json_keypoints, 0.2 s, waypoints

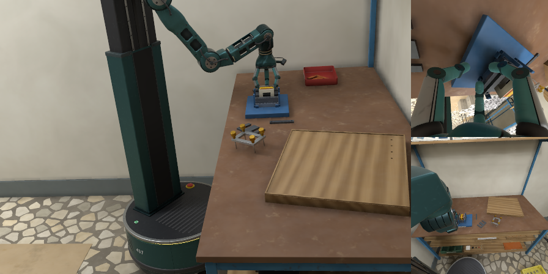R 353 324 60, 22 -34 -91, 49 -77 41, 43, tips 0 -30 153, 26 15 152, -26 15 152. Base. Camera 1497 -1322 774, -62 66 -42, 76 65 -10
{"arm": {"points": [326.6, 365.3, 169.8, 337.7, 348.7, 47.3, 368.8, 300.3, 72.9], "thumb": [0.0, -30.1, 152.6], "index": [25.6, 14.8, 152.4], "middle": [-25.7, 14.8, 152.5]}, "base": [0.0, 0.0, 0.000]}

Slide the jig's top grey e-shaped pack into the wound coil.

{"arm": {"points": [333.1, 355.7, 169.7, 344.2, 339.3, 47.1, 375.5, 290.5, 72.9], "thumb": [0.0, -30.0, 152.7], "index": [26.3, 14.8, 152.6], "middle": [-26.3, 14.8, 152.9]}}
